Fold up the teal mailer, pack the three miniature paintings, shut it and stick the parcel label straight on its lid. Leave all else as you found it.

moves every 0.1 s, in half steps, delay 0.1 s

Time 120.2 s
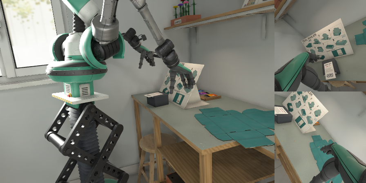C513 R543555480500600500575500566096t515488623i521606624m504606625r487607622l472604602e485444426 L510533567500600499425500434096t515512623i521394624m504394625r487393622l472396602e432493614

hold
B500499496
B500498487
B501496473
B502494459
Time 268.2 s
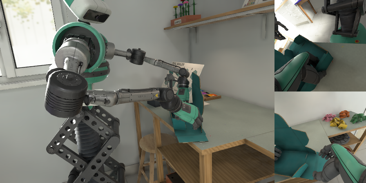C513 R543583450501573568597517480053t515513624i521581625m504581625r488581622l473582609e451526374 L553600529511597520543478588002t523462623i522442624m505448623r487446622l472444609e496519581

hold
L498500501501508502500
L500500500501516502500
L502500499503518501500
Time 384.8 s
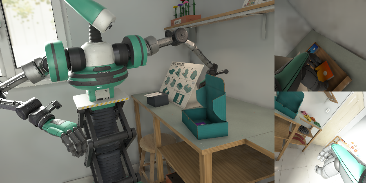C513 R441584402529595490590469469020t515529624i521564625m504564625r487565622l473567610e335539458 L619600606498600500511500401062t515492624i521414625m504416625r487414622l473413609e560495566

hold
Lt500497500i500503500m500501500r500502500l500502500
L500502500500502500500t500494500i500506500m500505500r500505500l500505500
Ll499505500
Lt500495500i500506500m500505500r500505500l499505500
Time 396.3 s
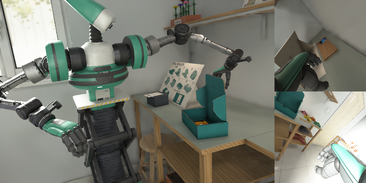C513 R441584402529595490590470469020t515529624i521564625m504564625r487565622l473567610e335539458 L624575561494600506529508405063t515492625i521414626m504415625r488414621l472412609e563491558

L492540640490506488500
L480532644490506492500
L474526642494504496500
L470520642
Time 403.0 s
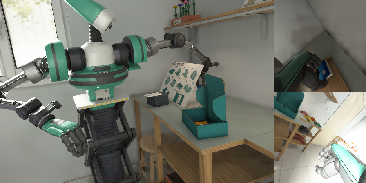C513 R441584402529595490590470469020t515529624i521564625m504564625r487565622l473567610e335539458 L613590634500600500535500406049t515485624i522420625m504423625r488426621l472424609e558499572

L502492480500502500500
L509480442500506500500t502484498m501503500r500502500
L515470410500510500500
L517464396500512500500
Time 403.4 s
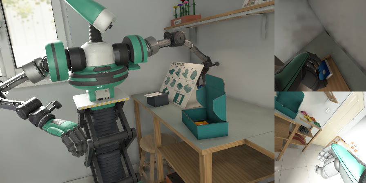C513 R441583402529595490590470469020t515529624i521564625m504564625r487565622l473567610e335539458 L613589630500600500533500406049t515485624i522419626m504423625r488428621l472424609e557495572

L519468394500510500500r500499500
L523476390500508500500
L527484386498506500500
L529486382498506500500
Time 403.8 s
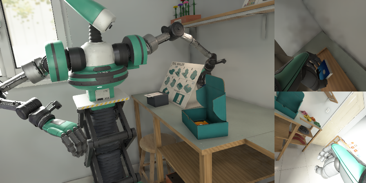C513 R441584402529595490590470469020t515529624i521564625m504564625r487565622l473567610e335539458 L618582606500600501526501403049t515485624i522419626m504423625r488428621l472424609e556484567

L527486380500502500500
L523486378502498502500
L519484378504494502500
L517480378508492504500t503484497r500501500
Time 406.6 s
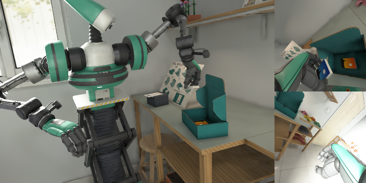C513 R441584402529595490590470469020t515529624i521564625m504564625r487565622l473567610e335539458 L556556480474596512421486441049t516485624i522419626m504423625r488428621l472424609e555467532

L514582462512554500500e521538430
L524590480516554496500e521546438
L534588492518552486500e521554446
L538578498520546478500e519558450
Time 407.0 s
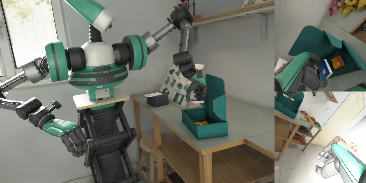C513 R441584402529595490590470469020t515529624i521564625m504564625r487565622l473567610e335538458 L559570474481594528406490468049t516485624i521419626m504423625r488428621l472424609e558473521

L532556500516534478500e510546458
L518530500510518488500e504524476
hold
hold
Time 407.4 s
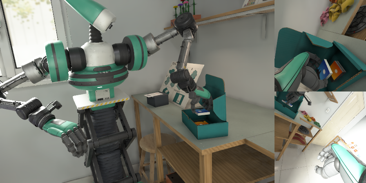C513 R441584401529595490590470469020t515529624i521564625m504564625r487565622l473567610e335538458 L566581474501591542400504492049t516485624i521419626m504423625r488427621l472424609e561482513

L500500502498500498500
hold
hold
L504528504504500500500
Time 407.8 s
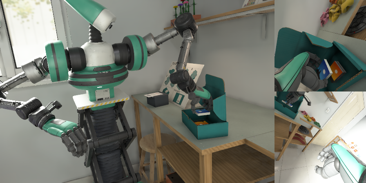C513 R441584402529595490590470469020t515529624i521564625m504564625r487565622l473567610e335538458 L566581474501591541400505492049t516485624i521419626m504423625r488427621l472424609e561482513

L506554506506500502500
L506562504
L504548500
L502534500
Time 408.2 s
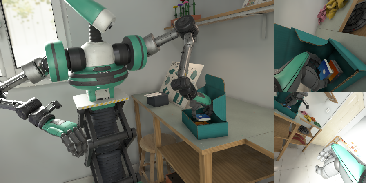C513 R441584401529595490590470469020t515529624i521564625m504564625r487565622l473567610e335538458 L567591475501590544400505492049t516485624i521419626m504423625r488427621l472424609e561487507

L500524502
L500512500
L500504500
Lt500484498r500501500
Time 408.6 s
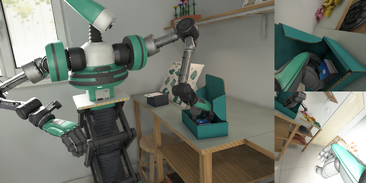C513 R441584402529595490590469469020t515529624i521564625m504564625r487565622l473567610e335538458 L567595475501590543400505492049t516485624i521419626m504423625r488427621l472424609e561489506

hold
L500500500500500500500
Lt500492499i500506499m500501500
Lt501500500i500499500m500501500r500499500
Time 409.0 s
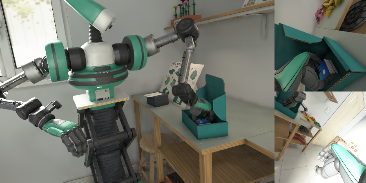C513 R441584402529595490590469469020t515529624i521564625m504564625r487565622l473567610e335538458 L567595475501590543400505492050t515486624i521419625m504423625r488428621l472424609e561489506

Lt501501500m500499500r500498500l500499500
Lt501502500i500499500m500498500r500497500l500498500
Lt500502500i500498500m500497500r500497500l500497500
Lt500502500i500497500m500496500r500497500l500496500
Lt500505500i500495500m500493500r500491500l500490500
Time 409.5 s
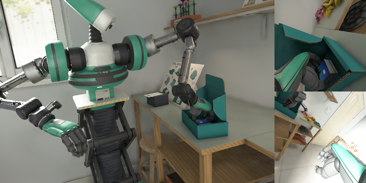C513 R441584402529595490590469469020t515529624i521564625m504564625r487565622l473567610e335538458 L567595475501590543400505492055t516488624i522417625m504421625r488425621l472422609e561489506

L500500500t499504500i500498500m500495500r500490500l501494500
Li499500500l501497500
Ll500498500
L500490500i500501500
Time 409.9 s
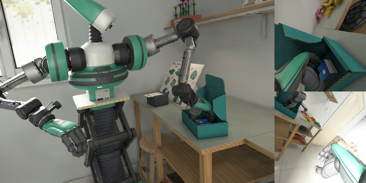C513 R441584402529595490590469469020t515529624i521564625m504564625r487565622l473567610e335538458 L567595475501590543400505492063t515492624i521414625m504415625r488415621l473414609e561489506

L498474498t500499500
L496448494t500499500
L494422492
L494424492
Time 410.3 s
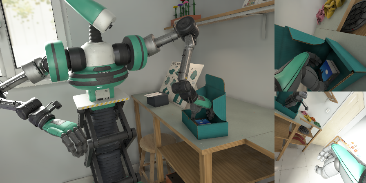C513 R441584402529595490590470469020t515529624i521564625m504564625r487565622l473567610e335538458 L566588474501590543400505492062t515492624i521414625m504415625r488415621l472412609e560484510

L496456496
L498488500
hold
hold
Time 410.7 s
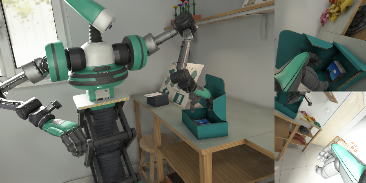C513 R441584402529595490590469469020t515529624i521564625m504564625r487565622l473567610e335538458 L566580473501590543400505492062t515492624i521414625m504415625r488415621l472412609e560482512

L496494504484494504500
L490486508466490506500
L488482510456486508500
L488484512456486510500
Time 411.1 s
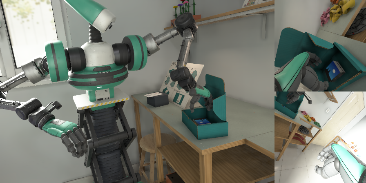C513 R441584401529595490590469469020t515529624i521564625m504564625r487565622l473567610e335538458 L565579473498594533401502488062t515492624i521414625m504415625r488415621l472412609e562481518

L488484510458484510500
L484478508462484510500
L476456504478474510500
L472438500494466512500
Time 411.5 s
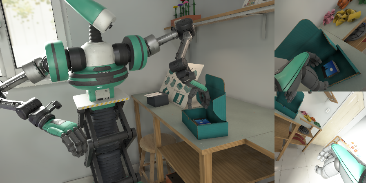C513 R441584402529595490590469469020t515529624i521564625m504564625r487565622l473567610e335538458 L562576474490599504403491479062t515492624i521414625m504415625r488415621l472412609e565487539

L478450498504474510500
hold
hold
hold
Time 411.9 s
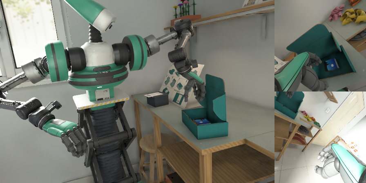C513 R441584401529595490590469469020t515529624i521564625m504564625r487565622l473567610e335538458 L557567474483599499408484464062t515492624i521414625m504415625r488415621l472412609e565485541

hold
R500494500 L500494500
R500480500e500484502 L500480500e494472500
R500462500498500500500e500468504 L500462500e490444498
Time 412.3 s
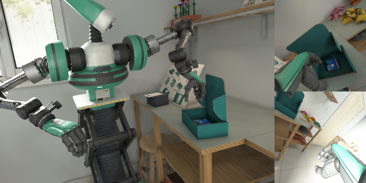C513 R441583402529595490590469469020t515529624i521564625m504564625r487565622l473567610e335538458 L558566474483599500408484464062t515492624i521414625m504415625r488415621l472412609e564484541

R498446500e500456506 L500446502498500498500e486424498
R498442502e500454504 L498442504e486428500
R500446502e500456504 L500446502e488434500
R500454500e502460504 L500454498e490438496
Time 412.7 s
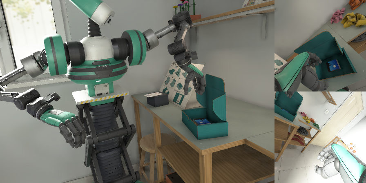C513 R441572402529595489590469469020t515529624i521564625m504564625r487565622l473567610e335528458 L557556474484599499408485464062t515492624i521414625m504415625r488415621l472412609e562470541

R500460500e502462506 L502460498e490442494
R500462500e504464504 L500460500e492444492
R500468500e506466504 L500468500e492446490
R500484500502500500500e504478504 L500484500502500502500e494460488
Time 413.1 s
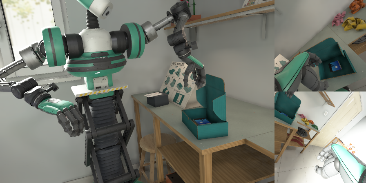C513 R441564402529595489590469469020t515529624i521564625m504564625r487565622l473567610e335521459 L558547474484599499408485464062t515492624i521414625m504415625r488415621l472412609e560458540

hold
hold
hold
hold
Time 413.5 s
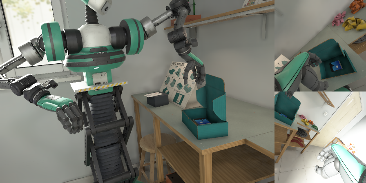C513 R441563402529595490590470469020t515529624i521564625m504564625r487565622l473567610e336520460 L558547474483599500408484464062t515492624i521414625m504415625r488415621l472412609e560456538

hold
B500500501
B501498505
B502496512
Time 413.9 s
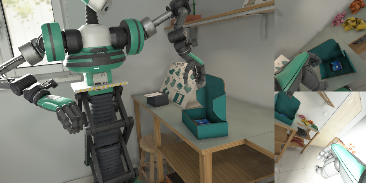C513 R441563402529595490590469469020t515529624i521564625m504564625r487565622l473567610e336520459 L558546474483599500408484464062t515492624i521414625m504415625r488415621l472412609e559456539

B503493520
B504490528
B505487536
R498500500 B506485543
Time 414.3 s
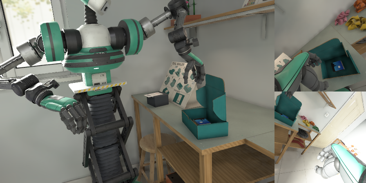C513 R446563399529595492592470474020t515529624i521564625m504564625r487565622l473567610e338520448 L558547479483599499411484458062t515492624i521414625m504415625r488415621l472412609e555456544

B507483550
B508481556
B509479562
B511477568
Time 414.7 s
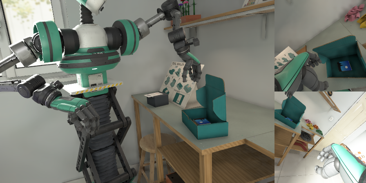C513 R456563396530595495594470486020t515529624i521564625m504564625r487565622l473567610e342520434 L558546489483599497416484447062t515492624i521414625m504415625r488415621l472412609e548456552

B512475573
B512473578
B513472582
B514471585
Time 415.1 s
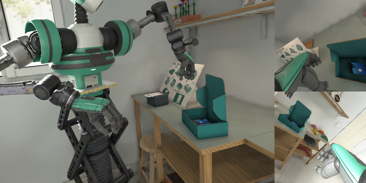C513 R477563393530595502595470507020t515529624i521564625m504564625r487565622l473567610e360520400 L555546506484599493431484430062t515492624i521414625m504415625r488415621l472412609e528456568

B514470587
B514470590
B515469592
B515469592
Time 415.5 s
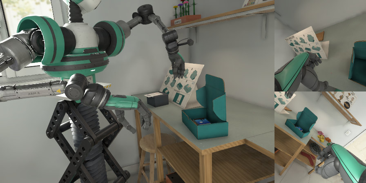C513 R499563395529595510590469530020t515529624i521564625m504564625r487565622l473567610e384520373 L547546524487599490450484415062t515492624i521414625m504415625r488415621l472412609e506456577

B514469591
B515469591
B515469590
B514470588
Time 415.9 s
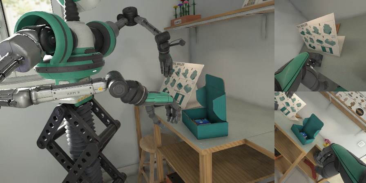C513 R520563403526595517580470552020t515529624i521564625m504564625r487565622l473567610e415520352 L534546539490599486473484405062t515492624i521414625m504415625r488415621l472412609e481456580

B513472585
B513472581
B512474577
B511475573
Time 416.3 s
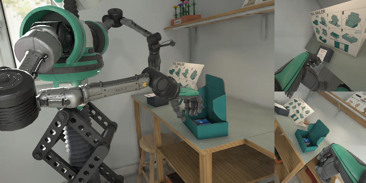C513 R538563414521595522565470569020t515529624i521564625m504564625r487565622l473567610e446520341 L520546550493599484495484401062t515492624i521414625m504415625r488415621l472412609e459456578

B510477568
B510478562
B509481556
B508483550
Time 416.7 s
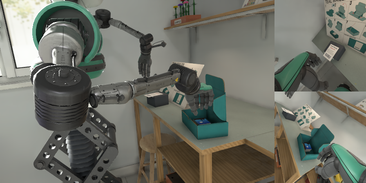C513 R550563426516595526552470580020t515529624i521564625m504564625r487565622l473567610e472520338 L507546557496599484514484402062t515492624i521414625m504415625r488415621l472412609e443456573

B506486542
B505488535
B504490528
B503493520
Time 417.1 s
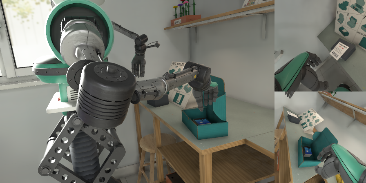C513 R556563435513595527542470585020t515529624i521564625m504564625r487565622l473567610e487520338 L498546560498599483525484404062t515492624i521414625m504415625r488415621l472412609e434456569

B501496512
hold
hold
hold
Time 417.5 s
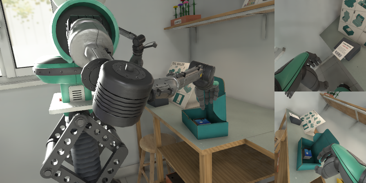C513 R557563437512595528539470587020t515529624i521564625m504564625r487565622l473567610e490520338 L496546560498599483528484405062t515492624i521414625m504415625r488415621l472412609e432456568

hold
hold
E497501
E481502
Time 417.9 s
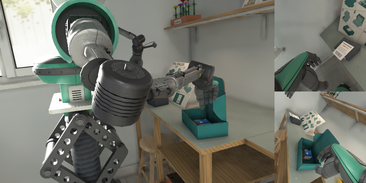C513 R557563437513595528540470587020t515529624i521564625m504564625r487565622l473567610e490520338 L496546560498599483528484405062t515492624i521414625m504415625r488415621l472412609e432456568

E453503
E419505
E386507
E361508
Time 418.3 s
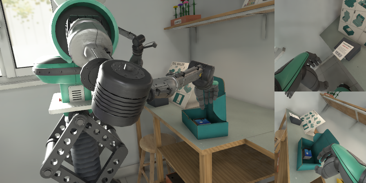C513 R557563437513595528540470587020t515529624i521564625m504564625r487565622l473567610e490520338 L496546560498599483528484405062t515492624i521414625m504415625r488415621l472412609e432456568

E345509
E340509
E347509
E364508
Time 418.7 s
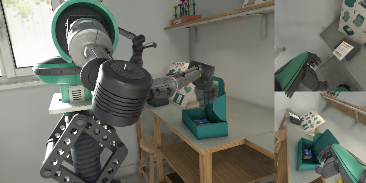C513 R557563437513595528540470587020t515529624i521564625m504564625r487565622l473567610e490520338 L496546560498599483528484405062t515492624i521414625m504415625r488415621l472412609e432456568

E392507
E428505
hold
hold
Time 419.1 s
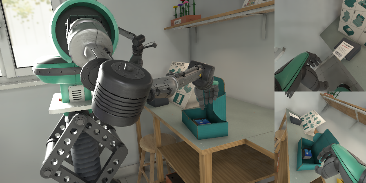C513 R557563437513595528540470587020t515529624i521564625m504564625r487565622l473567610e490520338 L496546560498599483528484405062t515492624i521414625m504415625r488415621l472412609e432456568

hold
hold
hold
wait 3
L501502504498502498500
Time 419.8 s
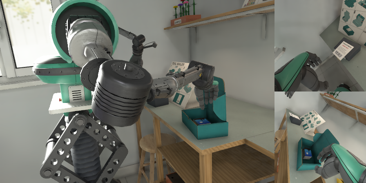C513 R557563437513595528540470587020t515529624i521564625m504564625r487565622l473567610e490520338 L496546560498599483528484405062t515492624i521414625m504415625r488415621l472412609e432456568

L502504509497506495500
L501510515493510492500
L502514519491516492500e462536516
L504520521490520488500e451550520
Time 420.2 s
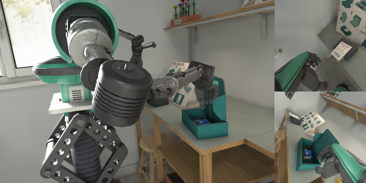C513 R557563437513595528540469587020t515529624i521564625m504564625r487565622l473567610e490520338 L496548562501598480522480405062t515492624i521414625m504415625r488415621l472412609e429458569

L508524520491524486500e446562521
L511528517492528482500e441572518
L514534511492534480500e440584514
L520538502492538478500e445596509
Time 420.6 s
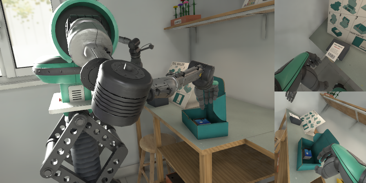C513 R557563437513595528540469587020t515529624i521564625m504564625r487565622l473567610e490520338 L499554566507596472499472404062t515492624i521414625m504415625r488415621l472412609e415474574

L526540491495542476500e450608504
L535542481497544475500e457616493
L543540468500546471500e466622487
L553534454504546470500e478626479
